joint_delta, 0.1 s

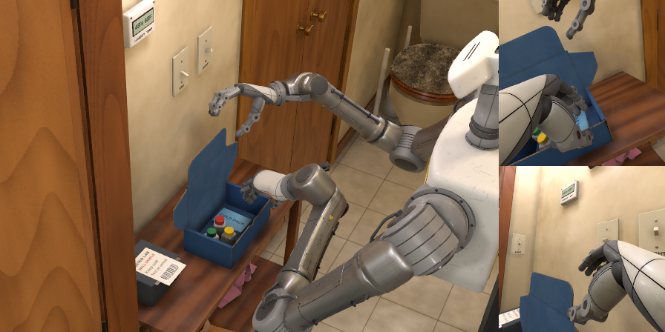R joints 24 30 -7 109 82 -45 -1, 676 -133 269, 19 83 -53, 70 26 66, 68, tips 12 9 134, 25 93 135, 7 93 135, -12 93 131. L joints 35 14 -67 112 -10 -86 85, 541 -94 101, 22 -26 -94, -98 0 -22, 37, tips 14 -24 134, 25 -77 135, 6 -77 135, -11 -78 132. Torso joints 785. Base. Camera -70 1306 1426, 33 -71 -62, -88 -46 5

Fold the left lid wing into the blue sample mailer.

R497492492494496506490491t500503500i500495500m500496500r500496500 L491501495487491516505492t500497500i500504500m500505500r500505500 B500500500
